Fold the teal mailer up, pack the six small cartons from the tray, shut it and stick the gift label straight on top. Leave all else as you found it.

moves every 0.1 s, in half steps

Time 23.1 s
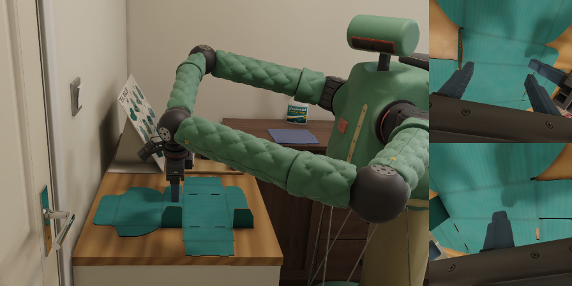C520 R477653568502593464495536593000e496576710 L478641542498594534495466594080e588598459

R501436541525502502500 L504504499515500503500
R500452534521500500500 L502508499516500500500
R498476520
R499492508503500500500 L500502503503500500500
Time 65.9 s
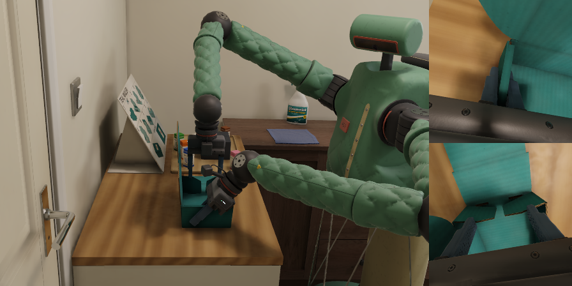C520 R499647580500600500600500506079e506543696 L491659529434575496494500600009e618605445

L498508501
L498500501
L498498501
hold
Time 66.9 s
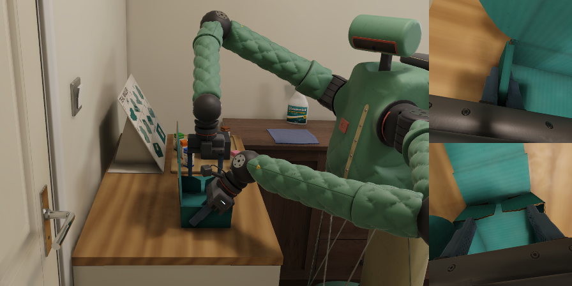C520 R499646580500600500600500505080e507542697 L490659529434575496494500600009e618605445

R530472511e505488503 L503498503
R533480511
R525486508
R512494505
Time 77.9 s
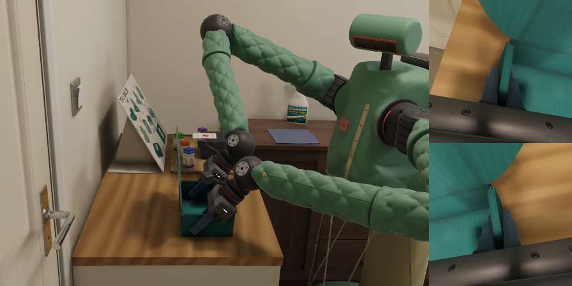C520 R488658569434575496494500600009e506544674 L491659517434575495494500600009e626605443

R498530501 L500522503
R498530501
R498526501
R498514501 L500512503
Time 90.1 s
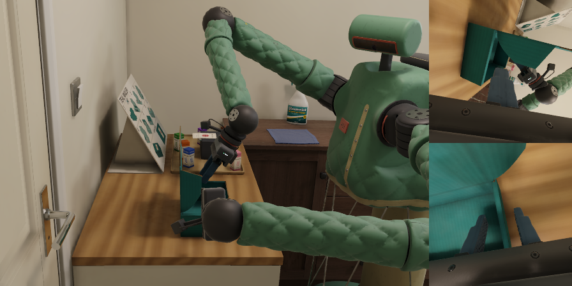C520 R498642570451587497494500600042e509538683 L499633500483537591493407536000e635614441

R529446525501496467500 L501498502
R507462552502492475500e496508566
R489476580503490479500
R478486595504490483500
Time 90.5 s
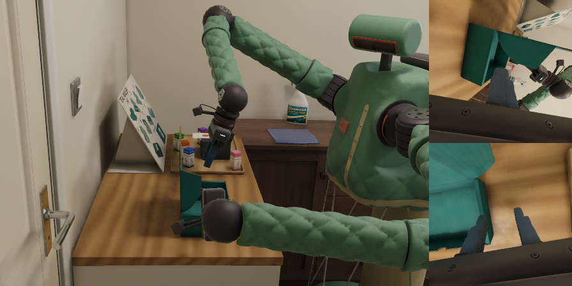C520 R499636580466594497489499599042e509538700 L499633500483537591493407536000e635614441

R474492603504488486500
R473492604502488487500e504528601
R474494603504488486500e510526599
R476492602504488486500e512530595
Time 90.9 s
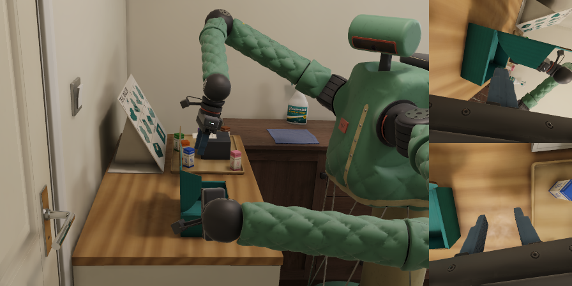C520 R492634604478597497479498598042e511543725 L499633500483537591493407536000e635614441

R476492602504486486500e515534592
R474492603504486489500e518534589
R474494603504488489500e520534583
R473492604504488486500e523534580
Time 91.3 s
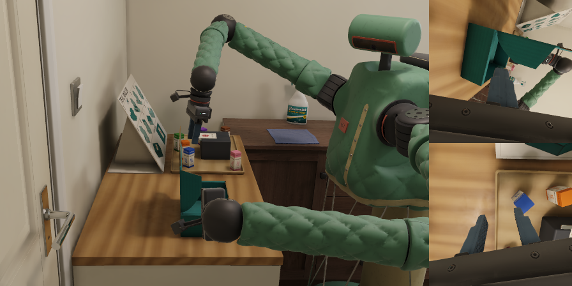C520 R486633627487599497469499595042e516549747 L499633500483537591493407536000e635614441

R474490603504488486500e525534573
R475492600505488488500e526534567
R476496596504488489500e524532556
R480502588504490489500e520530549
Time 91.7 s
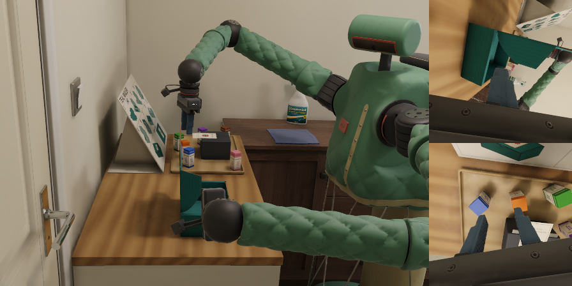C520 R481632645496600499461499592042e524556765 L499633500483537591493407536000e635614441

R486520561504494492500e508528528
R493538532502496496500e494526505
R498532510
hold
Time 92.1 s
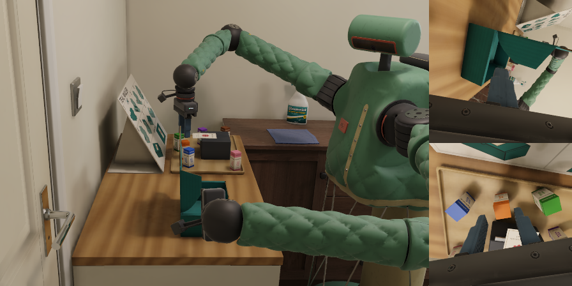C520 R479639654500600500458500591042e525561770 L499633500483537591493407536000e635614441

hold
hold
hold
hold
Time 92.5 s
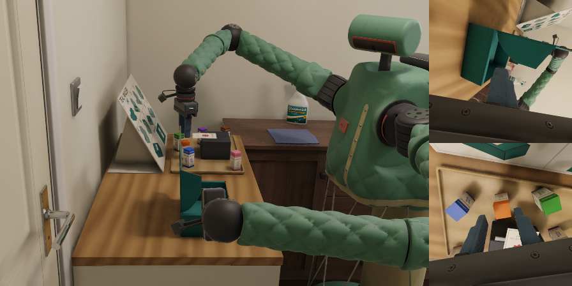C520 R479638654500600500458500591042e525561770 L499633500483537591493407536000e635614441

R501510504500502500500
R501520504500504500500
R500532506500506500500
R500538506500508500500
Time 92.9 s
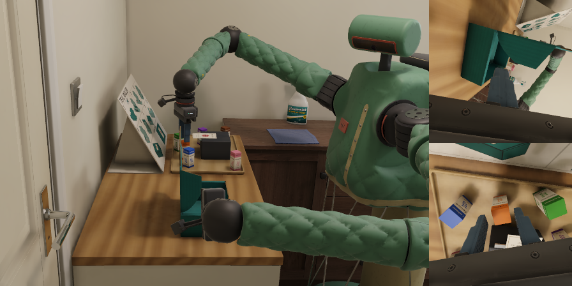C520 R479644654500600501461500592042e524563770 L499633500483537591493407536000e635614441

R500536503e485512489
R501526502e487508488
R501512502e489506491
R503502503
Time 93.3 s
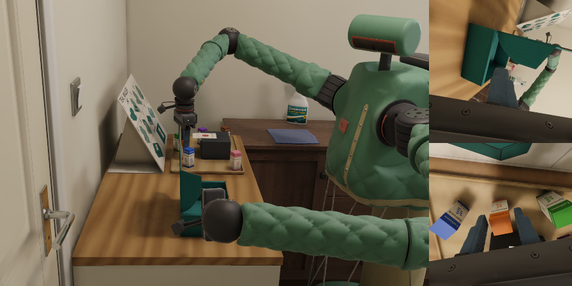C520 R478649654500600501462500593042e523564769 L499633500483537591493407536000e635614441

hold
hold
R501498502
hold
R501498502498500501485
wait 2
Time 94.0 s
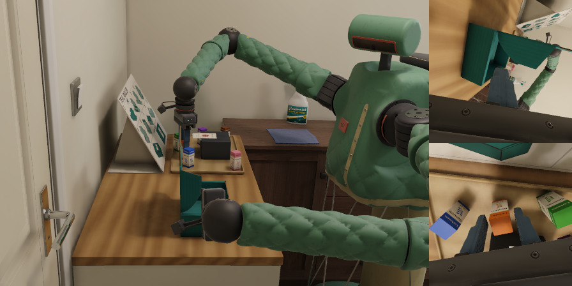C520 R478649654500600500462500593042e523565770 L499633500483537591493407536000e635614441

hold
hold
hold
hold
hold
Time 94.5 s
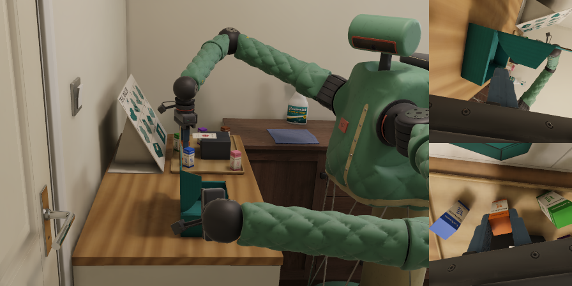C520 R478649654500600500462500593028e523565770 L499633500483537591493407536000e635614441

R503498503500500500497
hold
R501484502
R500460503500500500496
R501432502500500500509e504476492
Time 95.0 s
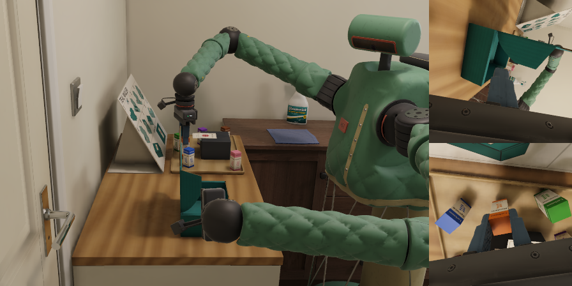C520 R478644654500600500462500593027e524564770 L499633500483537591493407536000e635614441

R501408502e508468494
R504406489498502501490e503466485
R510426468498504504509e491468471
R515456443499506508500e477470451
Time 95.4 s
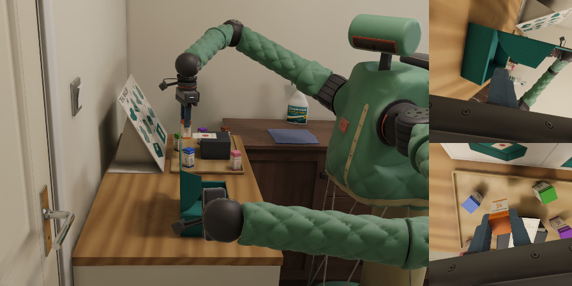C520 R480627649497600499464500593027e526556768 L499633500483537591493407536000e635614441

R520484418498508513490e466470432
R522498403496508517509e460470419
R525500400496510517500e460470413
R527500399496510517490e461470405
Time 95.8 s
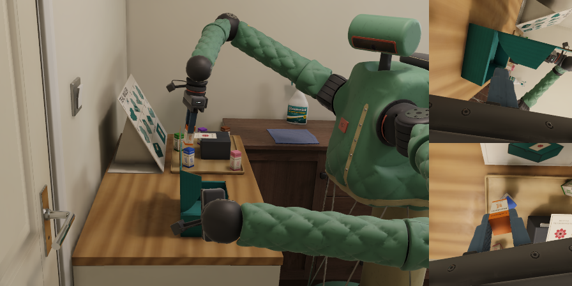C520 R484626628486599498472498596027e520548753 L499633500484537591493407536000e635614441

R525502400494508518514e464472402
R524502401494508518497e467474399
R525500400496510517500e469476392
R525500400496510517486e473478387
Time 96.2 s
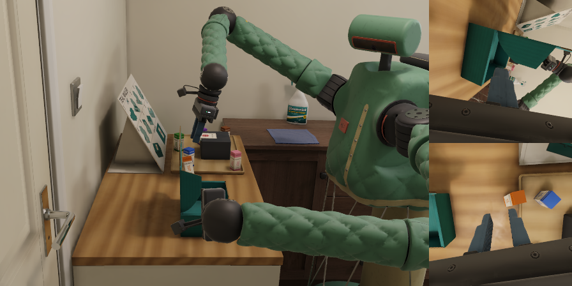C520 R489627608474597497478497597026e514541732 L499633500483537591493407536000e635614441

R525502400496510517500e477480383
R521500419496506514500e483486402
R512498464e490498451
hold
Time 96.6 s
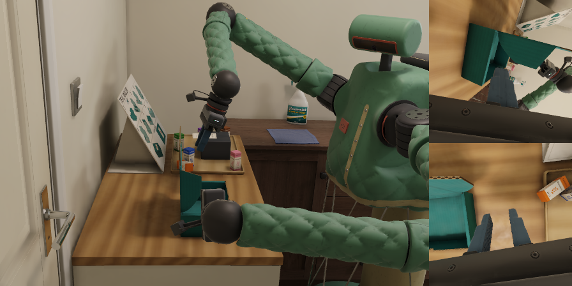C520 R493628591465594497483497598027e512536714 L499633500484537592493407536000e635614441

R501496507497500500500
hold
hold
R499502511498514501517
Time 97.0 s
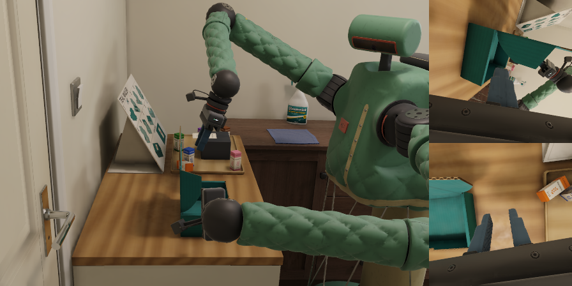C520 R493628592465594496484498599027e512536715 L499633500483537591493407536000e635614441

R497506524497530503500
R496508529497536503500
R495508528497536503500
R495508528497536503500e498498486 L501496504
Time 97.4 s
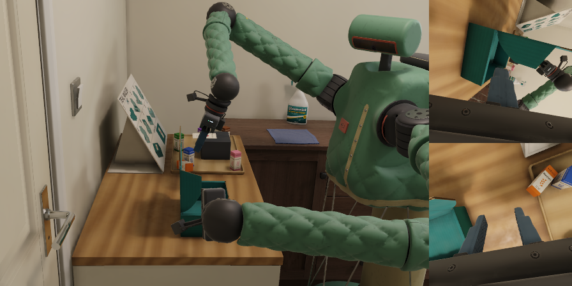C520 R491630597463593503511501599044e512536715 L499633500483537591493407536000e635614441

R496508527497534503500
R496506527497534503500
R495508528497534503500
R495508528497536503500
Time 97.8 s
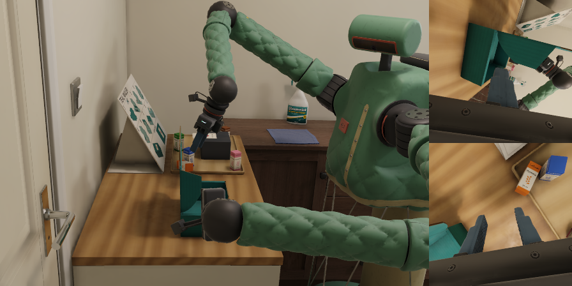C520 R490632603464592511536503593044e513534715 L499633500483537591493407536000e635614441

R498508528498536504500
R499506527498534504500e497500487
R496506527497534503500e497502490
R496506527495534504500e495506491
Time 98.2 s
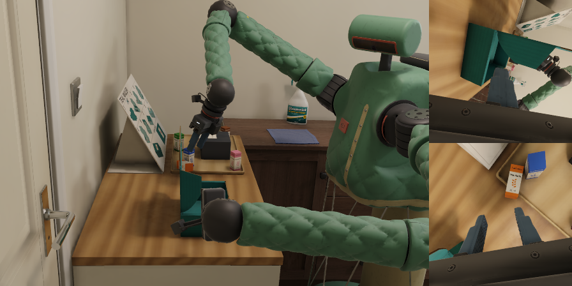C520 R489634608465592518557506582044e513534715 L499633500483537591493407536000e635614441

R498508528495534504500e494508492
R498510525497534503500
R498510525497532503500
R495514525497530503500
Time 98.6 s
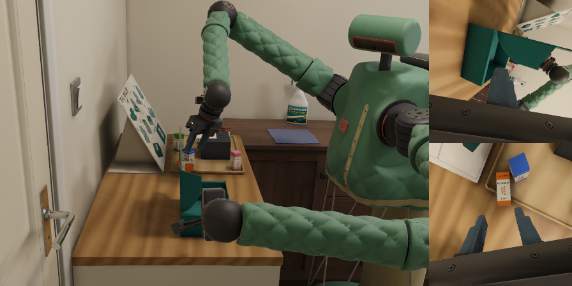C520 R488637613468592524577510563044e513534716 L499633500483537591493407536000e635614441

R495518525498528501500
R491530523498518501500
R488538520498510501500e485524492
R493528514
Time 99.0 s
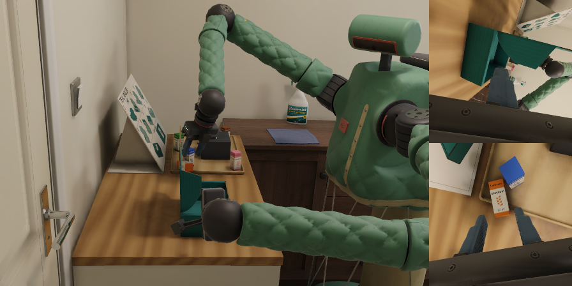C520 R486644618471592527585511552044e511537717 L499633500483537591493407536000e635614441

hold
hold
hold
R498508507
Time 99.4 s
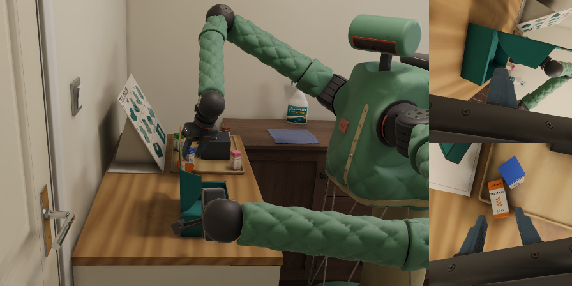C520 R486645618471592527584511552044e511538717 L499633500483537591493407536000e635614441

R493522511
R490534513
R488540513
R489538515
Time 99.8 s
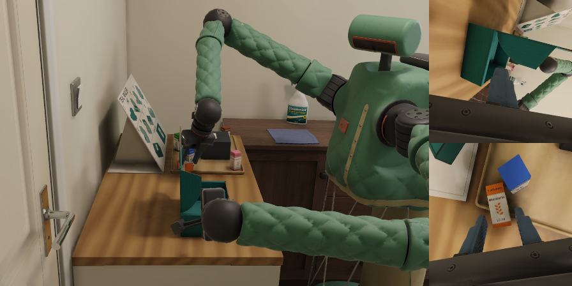C520 R483652620471592527584511552044e509542717 L499633500483537591493407536000e635614441

R492530512
R496514508
hold
hold
hold
